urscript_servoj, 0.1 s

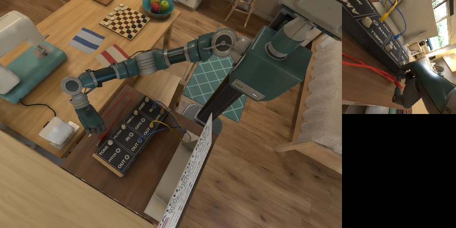R joints 40 49 -6 53 89 -92 -107, 580 -439 54, 36 9 -93, 12 98 14, 6, tips 16 27 106, 22 50 107, 7 45 63, -10 43 56, -22 41 51. Torso joints 654. Base. Camera 616 -125 796, -38 -10 -92, -55 83 13
servoj([0.6941, 0.8469, -0.1049, 0.9317, 1.5504, -1.6021, -1.8698])
rq_move(239)
set_thumb([0.016, 0.027, 0.106])
set_index([0.022, 0.050, 0.107])
set_middle([0.007, 0.045, 0.063])
set_ring([-0.010, 0.043, 0.056])
set_little([-0.022, 0.041, 0.051])
set_torso([0.654])
set_base([0.000, 0.000, 0.0000])

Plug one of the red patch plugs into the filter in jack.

servoj([0.7159, 0.8478, -0.1125, 0.9497, 1.5603, -1.6526, -1.6692])
rq_move(255)
set_thumb([0.017, 0.029, 0.105])
set_index([0.021, 0.044, 0.103])
set_middle([0.007, 0.044, 0.063])
set_little([-0.021, 0.041, 0.052])
set_base([0.000, 0.000, 0.0005])
